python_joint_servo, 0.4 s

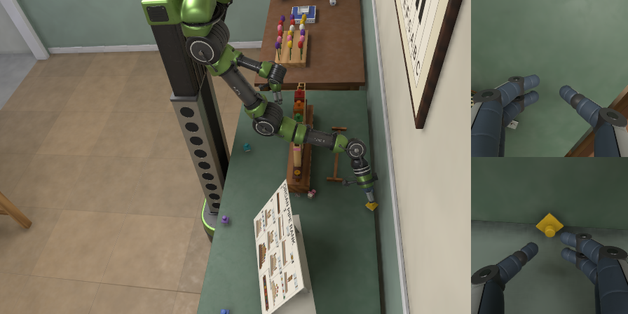R joints 8 22 57 -41 -58 -86, 652 -348 93, 27 5 -96, -18 98 0, 28, tips 0 -23 145, 12 22 147, -12 22 147. L joints -15 -31 107 -32 -100 -53, 215 245 62, 0 0 -100, -35 94 0, 25, tips 0 22 145, 12 -21 147, -12 -21 147. Torso joints 764. Base. Camera 463 -1308 1481, -21 62 -76, 98 16 -14
right.servo_j([0.134, 0.378, 0.998, -0.708, -1.004, -1.508])
right.gripper.move(0.028)
right.move_thumb(0.000, -0.023, 0.145)
right.move_index(0.012, 0.022, 0.147)
right.move_middle(-0.012, 0.022, 0.147)
left.servo_j([-0.266, -0.538, 1.865, -0.563, -1.750, -0.932])
left.gripper.move(0.025)
left.move_thumb(0.000, 0.022, 0.145)
left.move_index(0.012, -0.021, 0.147)
left.move_middle(-0.012, -0.021, 0.147)
torso.move(0.764)
base.move(0.000, 0.000, 0.000)

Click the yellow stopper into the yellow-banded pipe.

right.servo_j([0.130, 0.414, 0.892, -0.739, -0.955, -1.450])
left.gripper.move(0.026)
